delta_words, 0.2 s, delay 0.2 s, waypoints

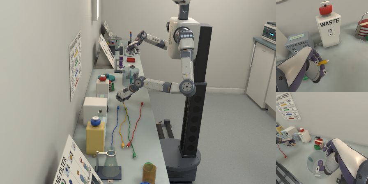R -6 622 2415, 16 71 -69, -97 0 -23, 21, tips 17 22 106, 17 72 108, 6 43 74, -10 40 66, -22 39 60. L -63 838 1940, -5 91 40, 99 -2 17, 1, tips 18 -35 105, 18 -58 107, 6 -44 66, -10 -40 59, -21 -40 54. Base. Camera 870, 2 37 93, 100 -6 0

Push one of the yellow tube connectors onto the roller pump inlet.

R right 0 tipaway 0 open 1t499500500i500500500m500500500r500500500l500500500 L right 2 up 24 near 89 tipaway 1 ccw 27 tipright 4 close 1t502481489i504519487m500499496r500499497l500499497 B500500500
